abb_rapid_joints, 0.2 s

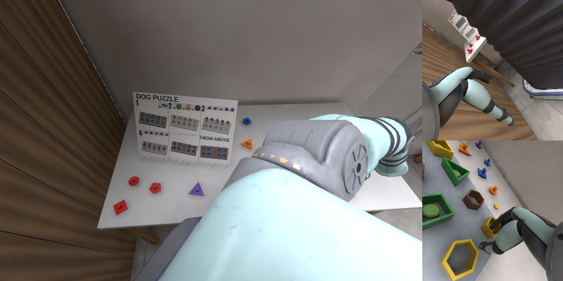R joints -40 65 -72 36 56 72 30, -191 -687 805, 0 0 -100, 83 -55 0, 22, tips 12 15 104, 13 62 105, 6 37 63. L joints -53 16 18 121 93 -81 -64, 67 330 814, 0 0 -100, -62 79 0, 81, tips 13 10 103, 18 -89 104, 3 -90 105. Torso joints 352. Base. Head -55 52. Camera 47 -62 1475, 33 -50 -80, -82 -57 2
T_ROB_R: MoveAbsJ [-40.3,65.3,-71.7,36.4,56.2,71.5,29.7], vmax, fine, tool0;
T_ROB_R: g_MoveTo 21.7;
T_ROB_R: Set_thumb [12.5,15.1,104.1];
T_ROB_R: Set_index [13.1,62.0,105.0];
T_ROB_R: Set_middle [5.6,36.7,62.5];
T_ROB_L: MoveAbsJ [-52.5,15.6,17.8,121.1,93.2,-80.5,-64.0], vmax, fine, tool0;
T_ROB_L: g_MoveTo 80.6;
T_ROB_L: Set_thumb [12.7,10.3,103.3];
T_ROB_L: Set_index [17.8,-89.0,104.3];
T_ROB_L: Set_middle [3.4,-89.5,105.2];
Set_torso [352.0];
Set_base [0.0,0.0,0.0];
Set_head [-54.9,52.1];

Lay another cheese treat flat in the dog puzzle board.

T_ROB_R: MoveAbsJ [-39.4,64.0,-72.3,33.5,55.3,71.8,31.4], vmax, fine, tool0;
T_ROB_R: g_MoveTo 22.3;
T_ROB_R: Set_thumb [12.4,15.0,104.1];
T_ROB_R: Set_index [12.9,62.9,105.2];
T_ROB_R: Set_middle [5.7,36.7,62.2];
T_ROB_L: MoveAbsJ [-52.6,15.5,17.8,121.2,93.2,-80.5,-64.1], vmax, fine, tool0;
Set_base [0.1,0.0,0.0];
